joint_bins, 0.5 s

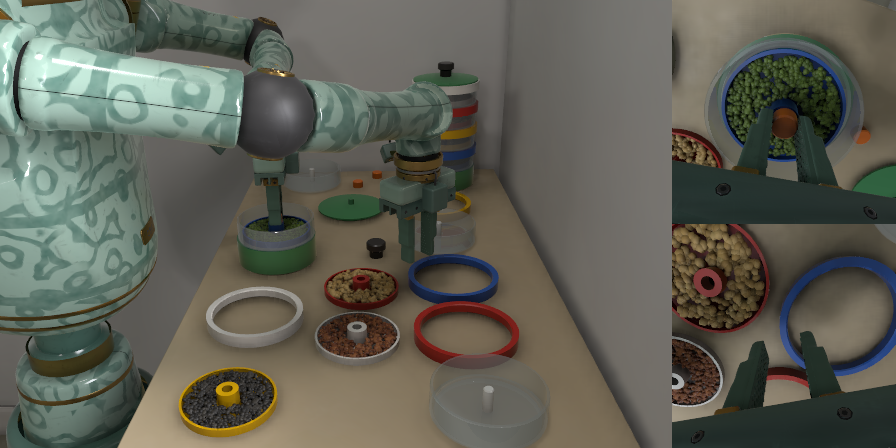R joints 84 -3 -96 52 -124 93 -99, 547 21 894, 1 0 -100, 79 61 1, 30. L joints 78 45 -96 132 99 -102 120, 322 158 904, 0 0 -100, 1 100 0, 21. Torso joints 351. Base. Camera 432 -853 1324, -1 92 -40, 100 -1 -4

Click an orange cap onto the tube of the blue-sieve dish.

127 127 128 126 128 127 127 70 128 128 128 128 129 128 128 0 128 128 128 128
